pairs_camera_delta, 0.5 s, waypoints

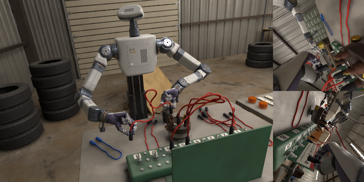R -29 192 849, 49 47 -74, 87 -28 40, 12, tips 14 32 124, 25 59 125, 7 59 125, -10 43 56, -22 41 51. L 188 90 1000, 7 55 -83, 100 -8 3, 13, tips 14 -34 124, 24 -61 125, 7 -62 126, -10 -43 56, -22 -42 51. Base. Camera 674, -9 -92 -37

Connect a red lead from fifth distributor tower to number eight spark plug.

R: position x=+9 y=+3 z=-16 rotation rx=-1.6 ry=+0.7 rz=-0.5 grip=-12 thumb thumb_x=+3 thumb_y=+18 thumb_z=-6 index index_x=-2 index_y=-7 index_z=-2 middle middle_x=-2 middle_y=-10 middle_z=-5 ring ring_x=+0 ring_y=+0 ring_z=+0 little little_x=+0 little_y=+0 little_z=+0 | L: position x=+0 y=+3 z=-12 rotation rx=-3.1 ry=+0.3 rz=+0.0 grip=-12 thumb thumb_x=+3 thumb_y=-19 thumb_z=-6 index index_x=-2 index_y=+9 index_z=-3 middle middle_x=-1 middle_y=+10 middle_z=-4 ring ring_x=+0 ring_y=+0 ring_z=+0 little little_x=+0 little_y=+0 little_z=+0 | base forward=+0 left=+0 turn_left=+0.0
